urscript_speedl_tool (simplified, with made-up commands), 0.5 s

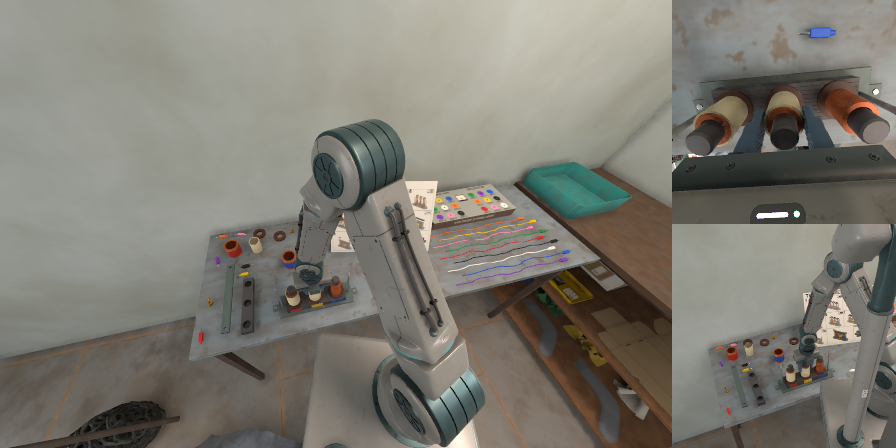R -75 722 339, -3 99 10, 97 0 22, 42. Base. Head 6 49. Camera 811, 0 75 66, 100 0 0

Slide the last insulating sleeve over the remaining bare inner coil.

speedl(in_tool([0.001, 0.002, -0.003, 0.00, 0.00, 0.00]), a=5)
rq_move(109)
set_base([0.000, 0.000, 0.000])
set_head([0.00, 0.00])
